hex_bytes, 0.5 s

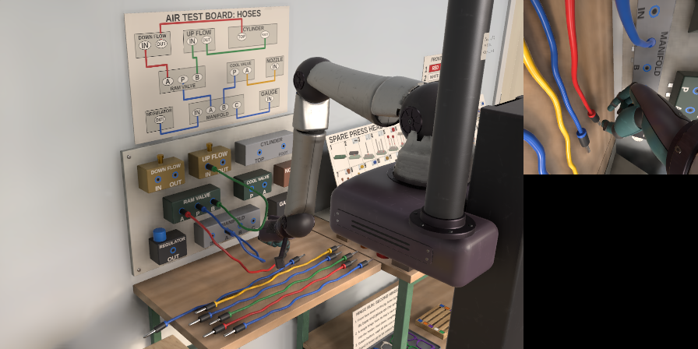R 53 723 1357, 33 71 63, -89 0 46, 10, tips 15 29 124, 15 65 126, 6 44 74, -10 40 66, -21 39 60. Base. Camera 1604, 0 35 94, 100 0 0

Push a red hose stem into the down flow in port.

8397E5744800800800E5D800800800800800800800800800800800800800800800800800800
